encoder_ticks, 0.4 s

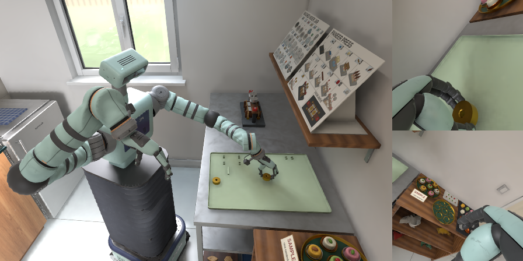R joints 114 92 -58 100 137 -118 77, 456 -328 436, 0 0 -100, 100 0 0, 81, tips 13 -10 103, 18 89 104, 3 90 105. L joints 66 32 -41 68 56 -89 77, 681 176 37, 0 0 -100, -98 -20 0, 31, tips 13 -18 104, 20 -61 105, 5 -61 105. Torso joints 230. Base. Camera 784 -685 874, -39 72 -57, 89 45 -4
3347,3093,1384,3182,3609,700,2924,81,13,-10,103,18,89,104,3,90,105,2802,2412,1580,2819,2690,1039,2919,31,13,-18,104,20,-61,105,5,-61,105,230,0,0,2048

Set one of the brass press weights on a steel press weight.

3347,3094,1384,3182,3608,700,2924,81,13,-10,103,18,89,104,3,90,105,2736,2551,1652,2984,2784,951,2930,16,15,-37,99,19,-49,103,5,-51,102,230,0,0,2048
